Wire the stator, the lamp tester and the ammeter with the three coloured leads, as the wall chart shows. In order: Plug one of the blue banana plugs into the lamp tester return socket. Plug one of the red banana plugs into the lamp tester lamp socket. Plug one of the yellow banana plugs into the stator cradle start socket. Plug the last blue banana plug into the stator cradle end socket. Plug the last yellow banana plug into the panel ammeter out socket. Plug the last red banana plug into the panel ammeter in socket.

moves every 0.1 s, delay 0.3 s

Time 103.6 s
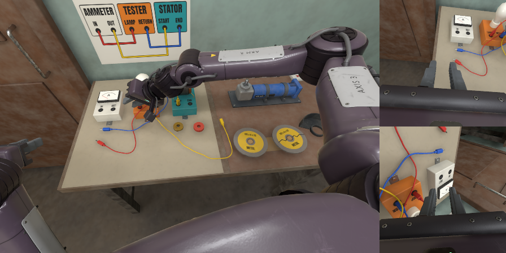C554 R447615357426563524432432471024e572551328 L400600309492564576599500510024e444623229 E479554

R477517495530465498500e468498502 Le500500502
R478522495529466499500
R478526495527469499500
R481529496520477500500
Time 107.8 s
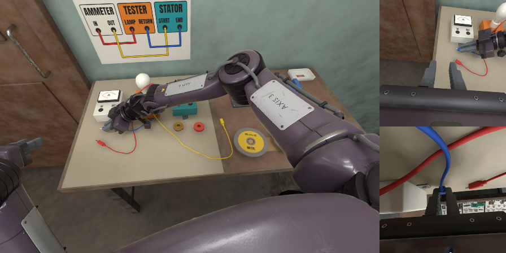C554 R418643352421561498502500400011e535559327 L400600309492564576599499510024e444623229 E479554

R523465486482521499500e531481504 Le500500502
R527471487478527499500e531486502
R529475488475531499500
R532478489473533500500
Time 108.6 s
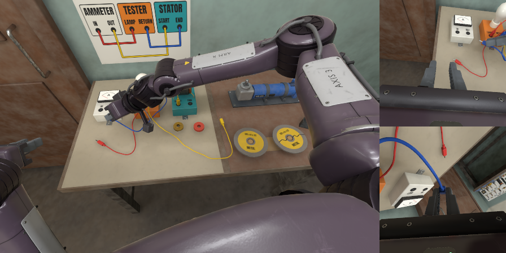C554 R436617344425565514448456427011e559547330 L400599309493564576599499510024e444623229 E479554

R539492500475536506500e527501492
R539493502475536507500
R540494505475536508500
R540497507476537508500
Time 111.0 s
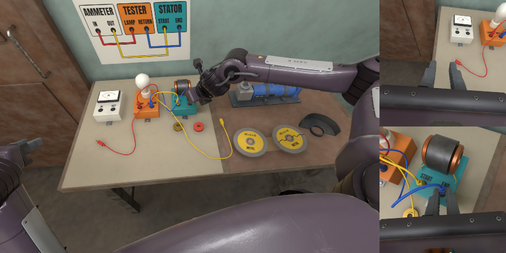C554 R504629378467580550584500554011e596557316 L400600309492564576599500510024e444623229 E479554

R498499498
hold
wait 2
R500500498
R499501497501500501500
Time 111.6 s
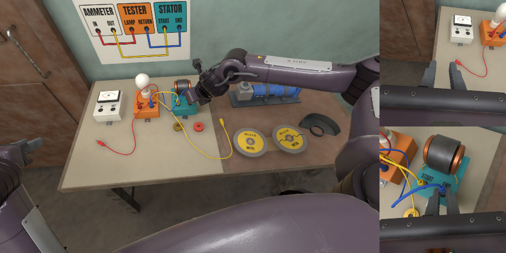C554 R503629378467580550584500554011e595558316 L400600309492564576599500510024e444623229 E479554

R499503498501500502500
R500504499
R500505499
R500505498
R499505498
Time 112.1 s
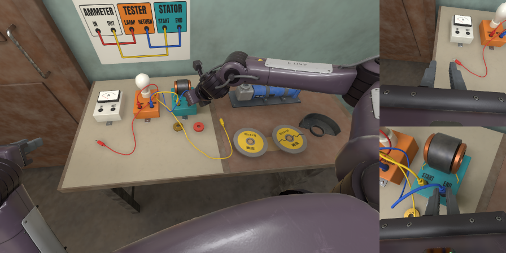C554 R503631378466579551584501555011e596558316 L400600309492564576599500510024e444623230 E479554

R499506498
R499508498
R499508498
R499508498
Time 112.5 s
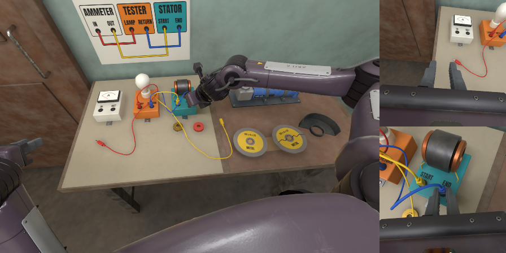C554 R503633378466579551584501554011e596559316 L400600310492564576599500510024e444624230 E479554

R500510498
R500510498
R499510498
R499505498
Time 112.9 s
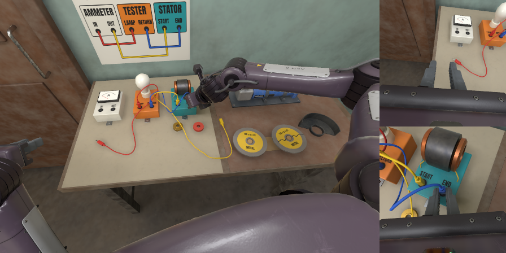C554 R503634379466578552584501554011e596560316 L400600310492564576599500510024e444624230 E479554

R499503498
R499501498
hold
hold
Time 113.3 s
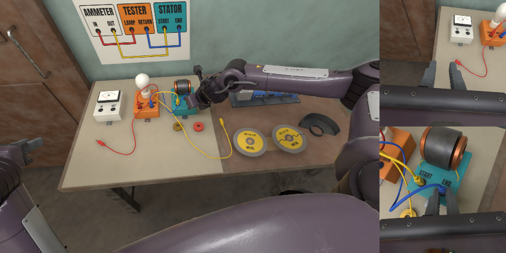C554 R503635378466579551584501554011e596560316 L400600310492564576599499510024e444623230 E479554

R500499499500500500500
hold
hold
hold
R500499499500500500513
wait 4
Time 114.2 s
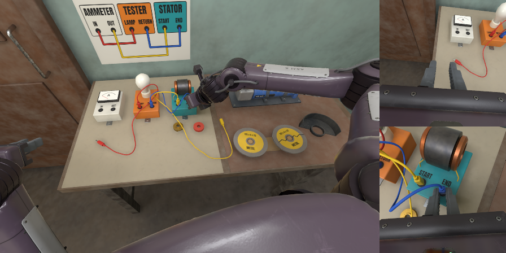C554 R503635378466579551584501554011e596560316 L400600309492564576599500510024e444623230 E479554

hold
hold
hold
R501496495
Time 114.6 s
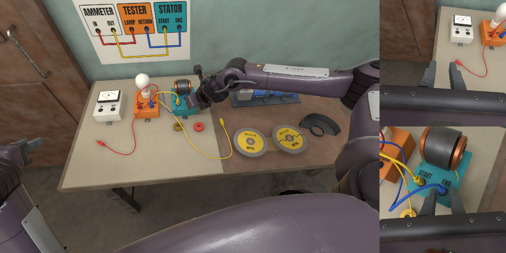C554 R503635378466579551584501554024e596560316 L400600309492564576599500510024e444623229 E479554

R503491492
R508480488
R514472486501499499500
R519474493504492494500
R523480504508484488500
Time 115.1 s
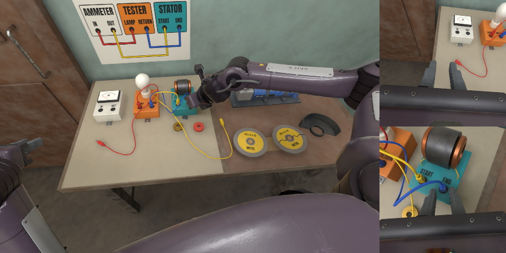C554 R505632376466579551584501554024e597559315 L400600309492564576599500510024e444623229 E479554

R521492511512477482500
R517501512515472479500
R515506511516471477500
R516506509516471475500
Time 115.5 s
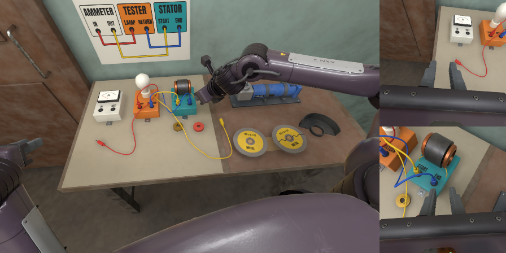C554 R514622376468579553568481571024e605555309 L400600310492564576599500510024e444623230 E479554

R517507504515470474500e505495497
R518507499515470475500
R517506492515470474500
R515505486514471473500
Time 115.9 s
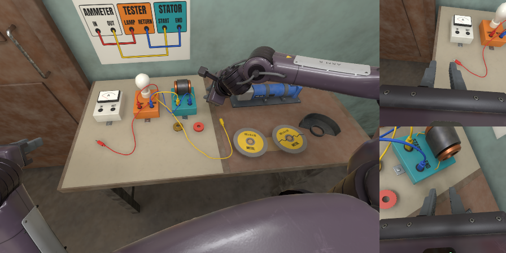C554 R522625380472577557518446582024e607553306 L400600309492564576599500510024e444623229 E479554

R513503484514471472500
R511502482513471472500
R510502480512470471500
R509502480512471470500
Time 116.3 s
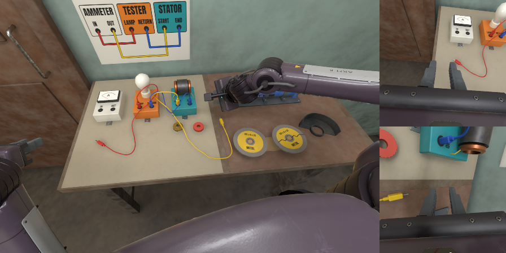C554 R529628375476575562458435563024e612553301 L400599310492564576599500510024e444623230 E479554

R509503480512472470500
R508504480511472470500
R508506480509472471500
R508508480508475473500
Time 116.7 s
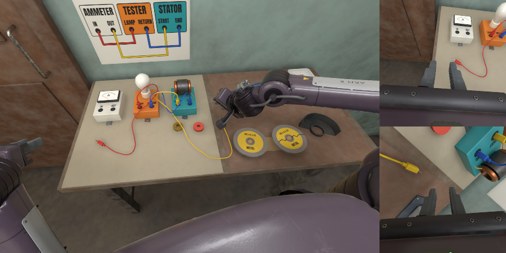C554 R533629367481573566412458523024e616553296 L400600310492564576599500510024e444623230 E479554

R507513481506482480500
R505516485504489488500
R502515491502494494500
R501511496
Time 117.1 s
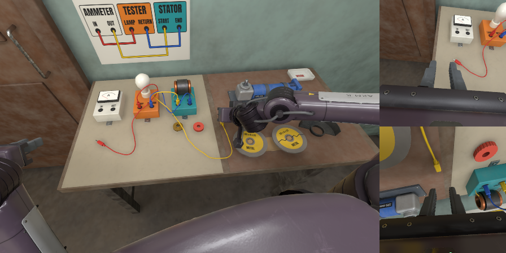C554 R536632360485572568401492487024e618553293 L400600310492564576599500510024e444623230 E479554

R500505499
hold
hold
R499501500
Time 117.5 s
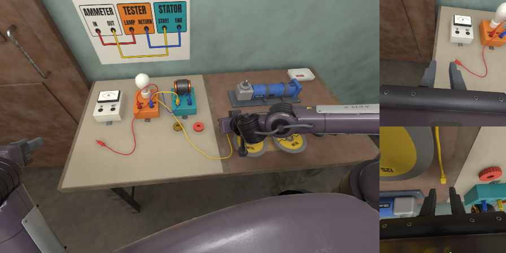C554 R538638357486571569402500480024e618554292 L400600310492564576599500510024e444623230 E479554

R498504502
R496508506
R496511509e490500516
R496513510e490501516
R497512509
